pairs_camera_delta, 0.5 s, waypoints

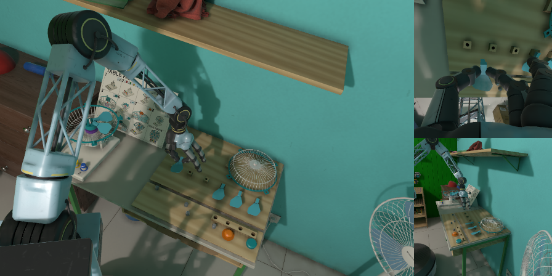R -119 93 1312, -3 72 69, 95 23 -19, 8, tips 0 -16 175, 30 100 173, 0 15 177, -30 99 174. Camera 1151, 14 -69 -71

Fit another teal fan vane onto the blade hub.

position x=-140 y=-85 z=-30 rotation rx=-0.4 ry=-6.1 rz=-6.1 grip=-8 thumb thumb_x=+0 thumb_y=+16 thumb_z=-7 index index_x=+0 index_y=-5 index_z=+3 middle middle_x=+0 middle_y=-21 middle_z=-9 ring ring_x=+0 ring_y=-4 ring_z=+1
